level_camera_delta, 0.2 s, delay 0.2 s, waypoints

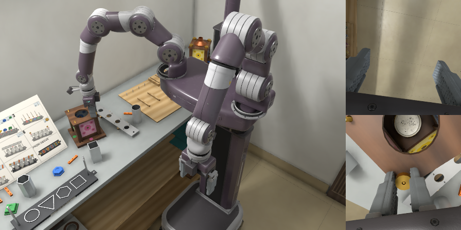R -402 947 1131, 1 100 0, -11 0 99, 22. L 69 776 585, 0 100 0, 75 0 -66, 94. Base. Camera 1108, -1 65 76, 100 1 0

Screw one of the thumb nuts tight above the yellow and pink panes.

R499500499500490500511 L500500500500500500500 B501500500
